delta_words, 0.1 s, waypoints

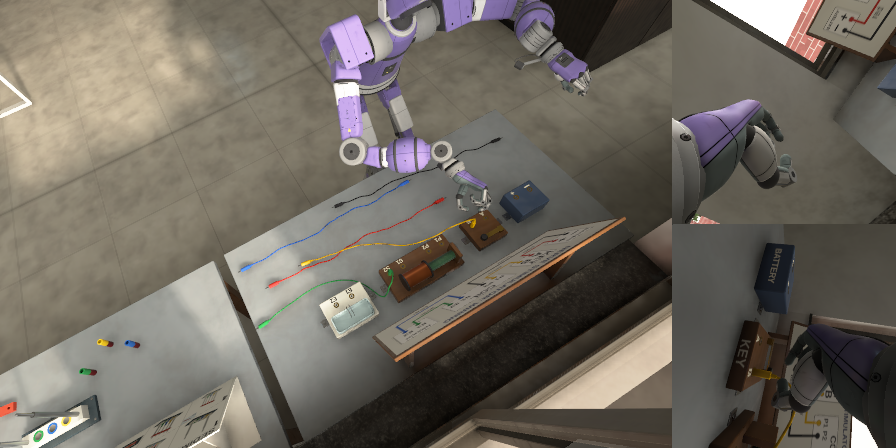R 320 1077 567, -7 48 -87, 99 -9 -13, 14, tips 17 27 106, 17 67 107, 7 43 74, -10 40 66. L 654 914 881, 58 77 -26, -25 47 84, 14, tips 17 -27 107, 18 -67 108, 6 -44 74, -10 -40 66. Base. Camera 1158, -10 88 45, 99 12 0

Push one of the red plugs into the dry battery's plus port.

R left 14 up 30 away 17 tipaway 6 cw 2 tipright 12 close 1t500500500i500500500m500500500r500500499 L right 0t500499499i500500500m500500500r500500499 B500500500
